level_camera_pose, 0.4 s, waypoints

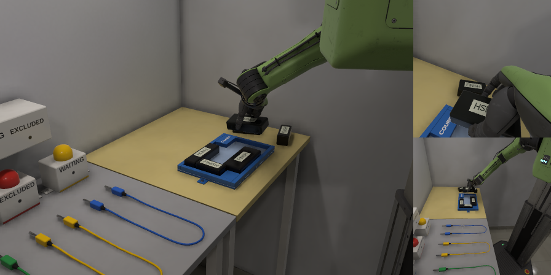R 117 445 1099, -21 92 32, 50 -18 85, 35, tips 15 13 125, 15 81 126, 6 45 63, -10 43 56. Base. Camera 546, 0 42 91, 100 -1 0
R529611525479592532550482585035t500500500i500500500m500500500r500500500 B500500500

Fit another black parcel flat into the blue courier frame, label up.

R531619522464590525553498585019t501512499i501488499
